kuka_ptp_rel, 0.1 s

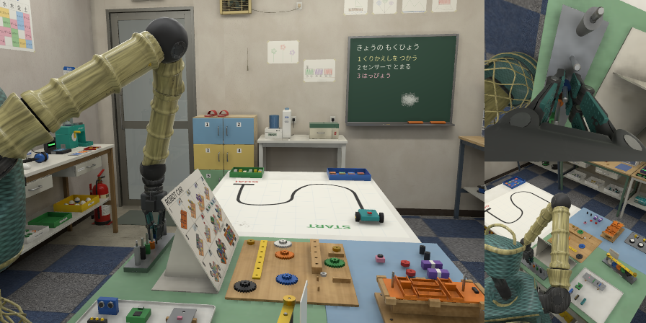R joints 124 10 32 118 -71 -33 37, 595 -28 798, -1 0 -100, 68 -73 0, 13. Torso joints 614. Base. Camera -64 -1298 1309, 63 76 -18, 77 -64 -1

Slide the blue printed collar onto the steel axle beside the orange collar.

PTP_REL {A1 -0.47, A2 -0.37, A3 -0.45, A4 -0.27, A5 -0.41, A6 0.59, A7 0.28}
GRIP(0.0)
